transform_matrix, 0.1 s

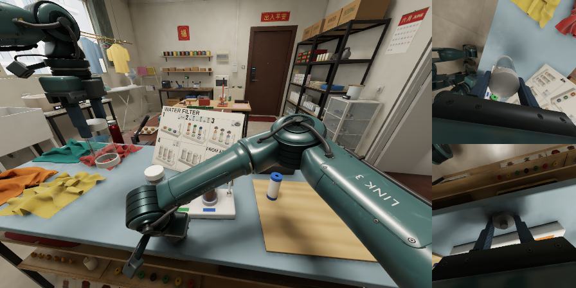R 378 87 17, 33 -7 -94, 20 98 0, 44. L 494 269 298, 0 0 -100, 100 -4 0, 55. Base. Head -5 28. Camera 120 -8 432, 88 -8 -46, -9 -100 0
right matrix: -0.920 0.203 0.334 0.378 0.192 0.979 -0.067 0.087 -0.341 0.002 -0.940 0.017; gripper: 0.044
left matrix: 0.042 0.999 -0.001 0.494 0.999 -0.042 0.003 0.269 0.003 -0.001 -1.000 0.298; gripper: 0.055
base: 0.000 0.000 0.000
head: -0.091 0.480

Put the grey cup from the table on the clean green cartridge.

right matrix: -0.920 0.203 0.335 0.378 0.192 0.979 -0.067 0.087 -0.341 0.002 -0.940 0.017; gripper: 0.034
left matrix: 0.042 0.999 -0.001 0.494 0.999 -0.042 0.004 0.269 0.003 -0.001 -1.000 0.298; gripper: 0.045
